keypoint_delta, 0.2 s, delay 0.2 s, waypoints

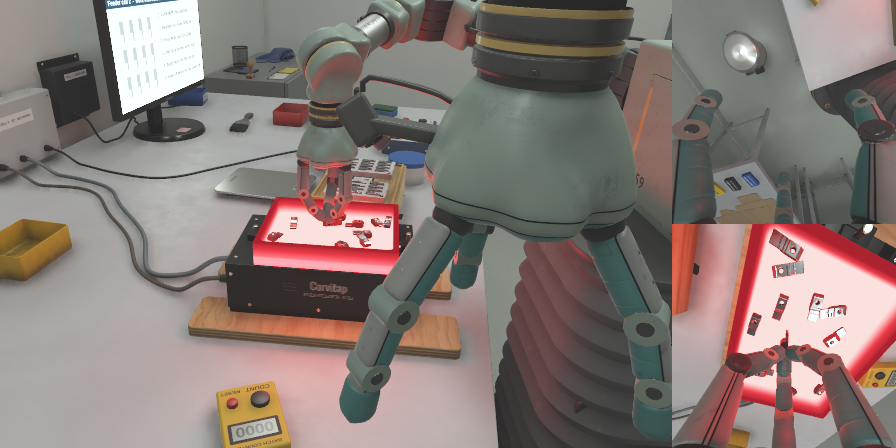R -7 365 773, 0 100 0, -25 0 -97, 0, tips 0 -7 147, 7 6 147, -6 3 146. L 90 191 232, 0 100 0, 5 0 100, 142, tips 0 82 147, 71 -41 147, -71 -41 147. Base. Camera 517, 1 45 89, 100 -2 0

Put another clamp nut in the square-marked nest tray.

R499480500502499501502500501t500510495i487491492m513493491 L500500500 B501501500
